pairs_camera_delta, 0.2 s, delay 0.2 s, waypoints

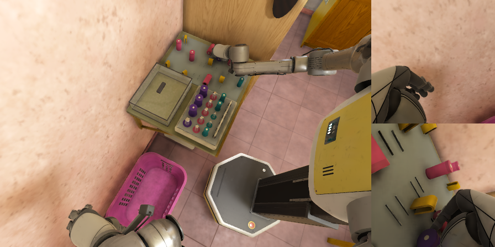R 192 -378 1150, 20 -9 98, -89 -43 14, 20, tips 14 24 134, 16 74 136, 7 47 80, -11 44 71. L -197 245 509, -3 37 93, 94 34 -11, 104, tips 9 10 133, 25 -112 135, 6 -113 135, -11 -113 131. Base. Camera 950, 3 -37 -93

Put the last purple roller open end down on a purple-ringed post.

R: position x=+0 y=-2 z=-8 rotation rx=+0.0 ry=-0.2 rz=-0.4 grip=-17 thumb thumb_x=+1 thumb_y=+16 thumb_z=-4 index index_x=+2 index_y=-16 index_z=-5 middle middle_x=+0 middle_y=+0 middle_z=-5 ring ring_x=+0 ring_y=+0 ring_z=-2 | L: position x=+0 y=+1 z=+0 | base forward=+0 left=+1 turn_left=+0.0
